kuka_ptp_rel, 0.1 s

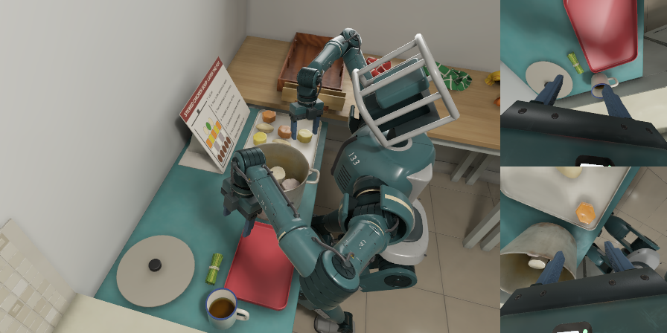R joints 133 55 -108 133 -52 81 125, 278 -159 196, -10 15 -98, -79 -61 -1, 75. L joints 142 58 -121 114 109 -97 103, 396 300 237, 10 15 -98, -81 58 1, 74. Torso joints 260. Base. Camera 252 782 985, 16 -67 -73, -97 -26 3

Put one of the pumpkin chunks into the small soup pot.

R: PTP_REL {A1 -2.31, A2 1.94, A3 -1.86, A4 1.74, A5 -3.94, A6 -1.36, A7 -0.41}
L: PTP_REL {A1 -0.01, A2 -0.06, A3 0.01, A4 -0.01, A5 0.02, A6 0.01, A7 0.04}
